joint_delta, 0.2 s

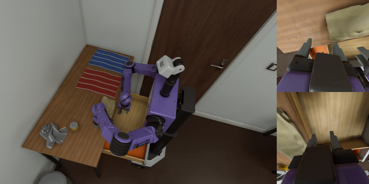R joints 71 17 93 121 32 120 -29, 300 27 154, 0 0 -100, -100 0 0, 46. L joints 139 40 34 120 -45 -69 48, 434 196 211, 0 0 -100, -43 -90 0, 74. Torso joints 726. Base. Camera 215 655 1365, 1 -58 -82, -97 -21 14

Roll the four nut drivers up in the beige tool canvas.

R506518506516508504495500 L495478505491510509526500 B500500500
